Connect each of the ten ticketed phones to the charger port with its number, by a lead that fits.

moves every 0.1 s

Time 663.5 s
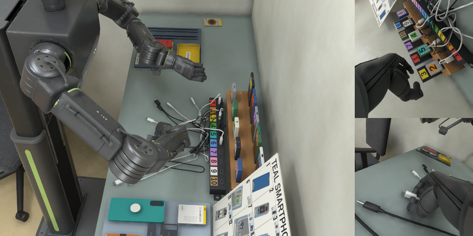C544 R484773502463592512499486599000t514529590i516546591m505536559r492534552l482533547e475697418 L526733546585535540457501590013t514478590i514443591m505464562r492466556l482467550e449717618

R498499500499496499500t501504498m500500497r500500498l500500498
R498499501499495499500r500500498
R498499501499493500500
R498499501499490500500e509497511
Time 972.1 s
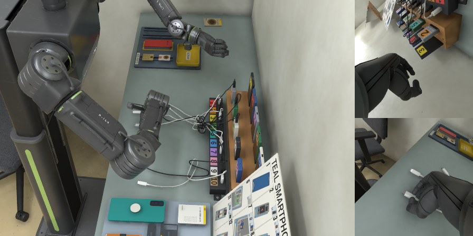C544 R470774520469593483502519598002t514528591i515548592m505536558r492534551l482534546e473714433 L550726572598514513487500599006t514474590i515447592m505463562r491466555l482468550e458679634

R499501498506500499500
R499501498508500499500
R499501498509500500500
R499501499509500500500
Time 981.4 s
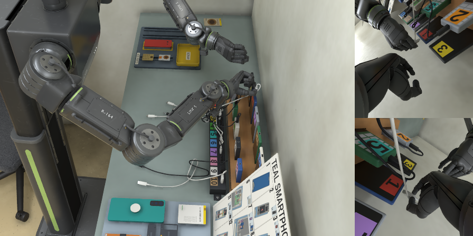C544 R569728519597523497503498600001t515528591i516547592m506537555r491535549l482534544e479708439 L564716550598514513487500599006t514474590i515447592m505463562r491466555l482468550e477679623

R499501499
R499501499
R499502499
R499502499
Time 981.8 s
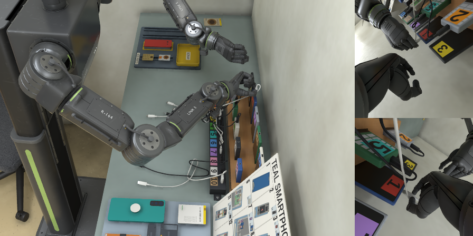C544 R569728519598522498503498600001t515528591i516547592m506537555r491535549l482534544e479709439 L564716550598514513487500599006t514474590i515447592m505463562r491466555l482468550e477679623

R499502499
hold
hold
hold
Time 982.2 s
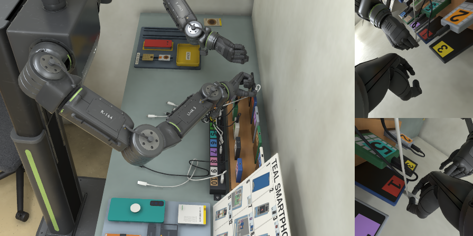C544 R569729519598522498503498600001t514529591i516547593m506537555r491535549l482534544e479709440 L564716550598514513487500599006t514474590i515447592m505463562r491466555l482468550e477679622

R499500499500498500500t501506497i501493496l500501500
Rt501507497m500500499r500501499l500501499
R499500499500501500500t501508496i501492495
R499500499500505500500t502509496i502491495m500501498r500501498
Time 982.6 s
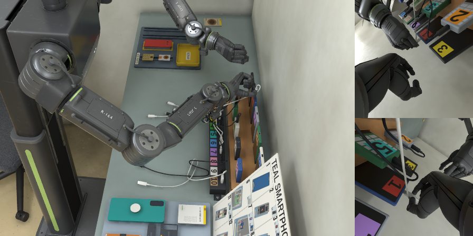C544 R569729519598522499502498600001t514529590i515547592m506537554r491536548l482535544e479709439 L564716550598514513487500599006t514474590i515447592m505463562r491466555l482468550e477679622

R499500500500504500500l500500499
R499500499500500500500
hold
hold
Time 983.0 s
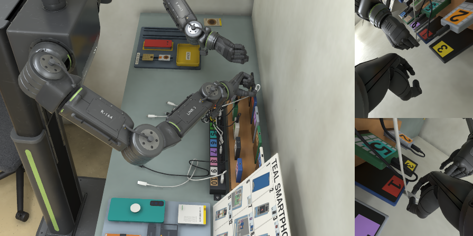C544 R569729519597522497503498600001t514529590i517547593m506538553r491536547l481535543e479709440 L564716550598514513487500599006t514474590i515447592m505463562r491466555l482468550e477679622

hold
hold
Rt502516491i502485489m500499501r500500501l501500501
Rt504524484i504478481
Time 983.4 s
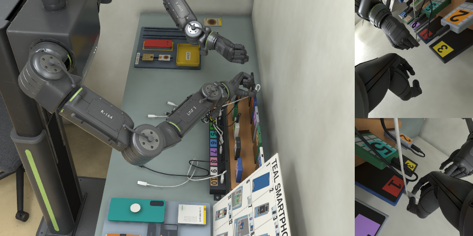C544 R569729519597522497503498600001t514529590i516547593m506538553r491536547l482535543e479709440 L564716550598514513487500599006t514474590i515447592m505463562r491466555l482468550e477679622

R498501498501497500500t505528478i505474475
R498502498502496500500t506528478
R498503497502500500500i507474475m500501499r500500499l500500499
R499504498502505500500t506528477
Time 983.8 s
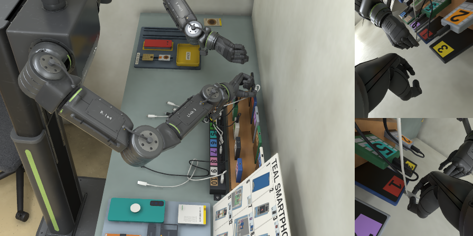C544 R569729518597522499501496600000t513531591i515548592m506538553r491536548l482535543e479709439 L563716550598514513487500599006t514474590i515447592m505463562r491466555l482468550e477679622

R499506498502504500500i507473474
R499505498502500499500
R499506497502498499500
R500506496502498500500
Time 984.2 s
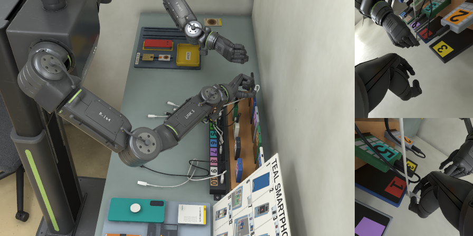C544 R569730519598521499502494600000t512532590i515548592m506538553r492536547l482535543e477712440 L563716550598514513487500599006t514474590i515447592m505463562r491466555l482468550e477679622

R500507496502499500500
R500506496502500500500
R499505497
hold
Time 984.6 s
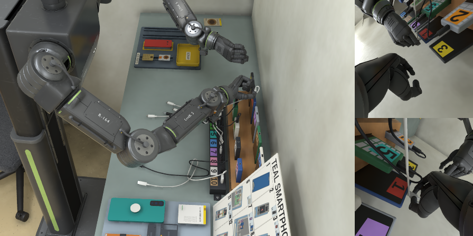C544 R569731518598521500502492600000t511532590i515549592m506538553r492536547l482535543e476714440 L563716550598513513487500599006t514474590i515447592m505463562r491466555l482468550e477679622

hold
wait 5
R500502498
R499500498
R499498499
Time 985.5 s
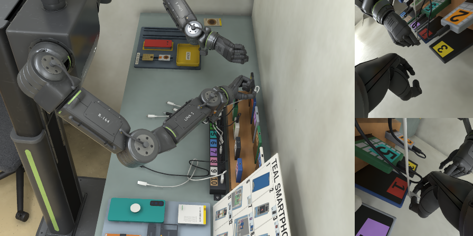C544 R569731518598522500502492600000t511533590i515549592m506538553r492536547l482535543e476714440 L563716550598514513487500599006t514474590i515447592m505463562r491466555l482468550e477679622

R499496499
hold
hold
Rt506523481i506474479r500501499
R498499500t506521484i506476482m500500499l500501500
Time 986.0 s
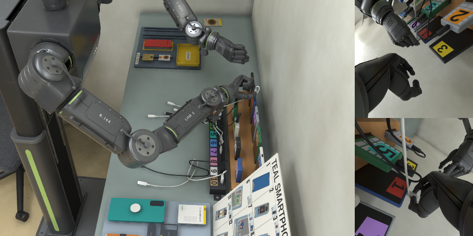C544 R569730518598522499502492600000t512532590i515549592m506538553r492536547l482535543e476713440 L564716550598514513487500599006t514474590i515447592m505463562r491466555l482468550e477679623

Rt505515490i504482488m500499501r500500501l500500501
Rt503502497i501495496m500500505r500498503l500499503
Rt502493500i499506499m500499509r500497507l501499505
Rt502491501i499508499r500499504l500499504
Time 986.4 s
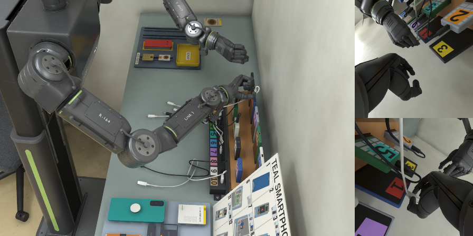C544 R569730518598522500502492600001t514530590i515549591m506537557r492535550l482534545e476713440 L564716550598514513487500599006t514474590i515447592m505463562r491466555l482468550e477679623

Rt501491501i499509500r500500503
Rt500495500i499504500r500500502l500500501
Ri500501500m500500501l500500501
R498499499i500499500r500500502l500500501
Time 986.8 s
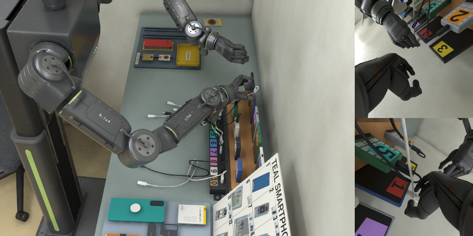C544 R569731518598522500502492600013t514522590i514557591m506537562r492534554l481534548e476713440 L564716550598514513487500599006t514474590i515447592m505463562r491466555l482468550e477679622

R493497499t500501500r500500502l500500501
R486494499
R477491499l501499502
R473489499
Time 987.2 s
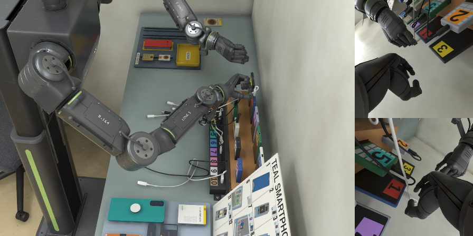C544 R565729518598522499502492600012t514523590i514556591m506537562r492534555l482534549e475713438 L564716550598514513487500599006t514474590i515447592m505463562r491466555l482468550e477679623

R478491499l501500501
R487494499l501500500
hold
hold
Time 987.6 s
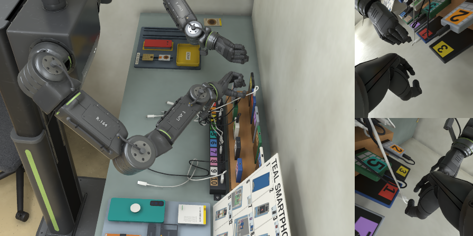C544 R560727518598522499502492600011t514523590i514556591m506537562r492534556l483533550e473714435 L564716550598514513487500599006t514474590i515447592m505463562r491466555l482468550e477679623

hold
hold
R492499495502501505500e503492491 L495497496
R484498490503502510500 L492496492
R474498484504502515500 L489495487
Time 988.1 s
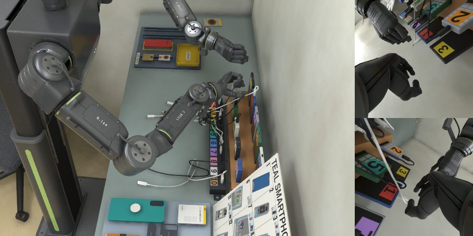C544 R558727517597526499503491600011t514523590i514556591m506537562r492534556l483533550e474712432 L563716549598514513487500599006t514474590i515447592m505463562r491466555l482468550e477679623

R468499480505503519500 L487494484
R465500478505503522500 L485493481
R464502477505504523500 L483493479
R464503477505504523500 L482494477
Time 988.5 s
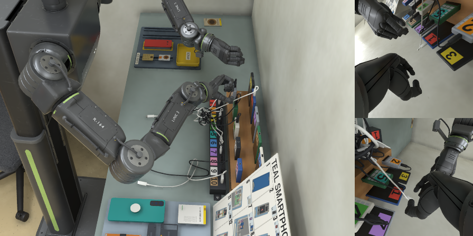C544 R549728511590544498508487599011t514523590i514556591m506537562r492534556l483533550e473706422 L559714544598514513487500599006t514474590i515447592m505463562r491466555l482468550e478678621

R464505477506504523500 L482495475
R464506477506504523500 L483497474e514499487
R464507477506504524500 L483498473
R465509477506504524500 L484500472
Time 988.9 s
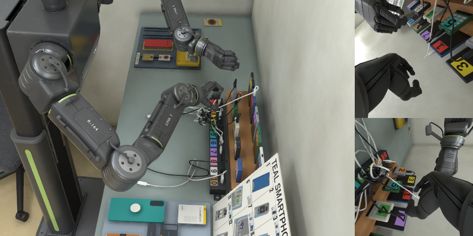C544 R536731503574568498518484597011t514523590i514556591m506537562r492534556l483533550e469702414 L553713535598514513487500599006t514474590i515447592m505463562r491466555l482468550e482678618

R465510477506504524500 L485502471
R465512478506504523500 L486505471500500501500
R465513478506503523500 L488507471
R465515477506503523500 L489509472
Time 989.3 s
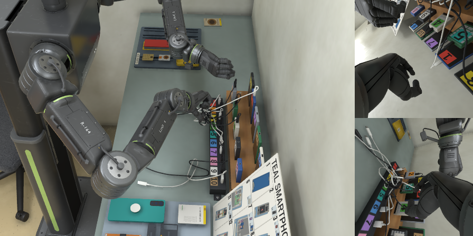C544 R524735496553584500526484595011t514523590i514556591m506537562r492534556l483533550e464698406 L549714526598514513487500599006t514474590i515447592m505463562r491466555l482468550e487681612

R465517477506504524500 L491511472
R465519477506504524500t500501500i500499500 L492512473e514512475
R465520477506504524500 L494514473e513513474
R465522477506504523500 L495515475e512512474
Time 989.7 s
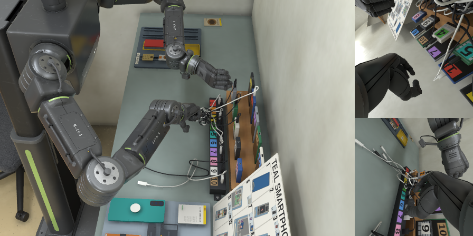C544 R512741488530595504534486593011t514523590i514556591m506537562r492534556l483533550e457695399 L547718517598514513487500599006t514474590i515447592m505463562r491466555l482468550e491685604

R465524477505504523500 L497516476
R466526478505504523500 L498515479
R466527478506503523500 L499514482
R466529478506503523500 L499512485
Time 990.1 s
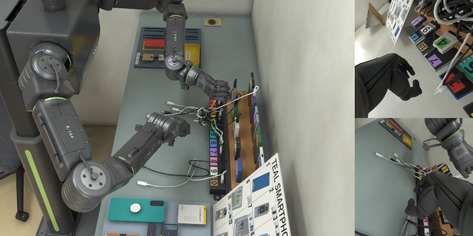C544 R502749482508599508540489591010t514524590i514555591m506537562r492534556l483533550e451693394 L546723510598514513487500599006t514474590i515447592m505463562r491466555l482468550e494689597

R465531478506504523500 L499511488
R465533478505504523500e485499493 L499506492
R466534478505504523500
R470531480505503520500
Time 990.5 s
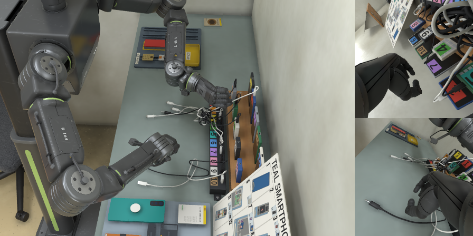C544 R490759474482597515546495588010t514524590i514555591m506537562r492534556l483533550e445692392 L547726506598514513487500599006t514474590i515447592m505463562r491466555l482468550e495691593

R475526484504503517500 L499500501
R484516490
R491508496501501506500
hold
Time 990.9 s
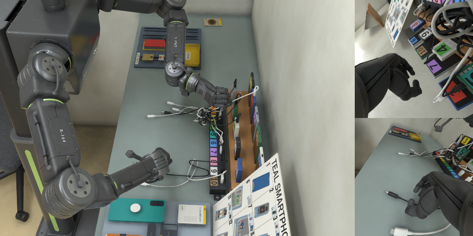C544 R482767469466592520550500587010t514524590i514555591m506537562r492534556l483533550e442694391 L546726506598514513487500599006t514474590i515447592m505463562r491466555l482468550e495691593

hold
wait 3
L499499501
R500500502 L499500502
hold
